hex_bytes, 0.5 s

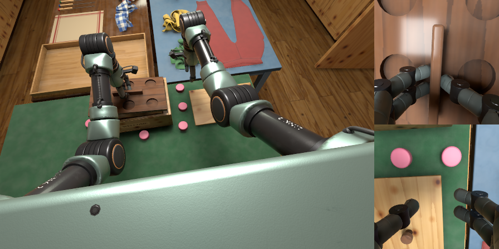R 13 613 525, -1 100 0, -16 0 99, 41, tips 0 -30 145, 12 29 147, -12 28 146. L -251 597 418, 4 100 3, 16 3 -99, 8, tips 0 12 144, 12 -13 146, -12 -13 146. Base. Camera 769, 0 91 41, 100 0 0

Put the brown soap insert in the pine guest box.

8118007FE800800800ACA8008008008008008008008008007EF80180280080A800FFF80080080080080080080080080080081C800
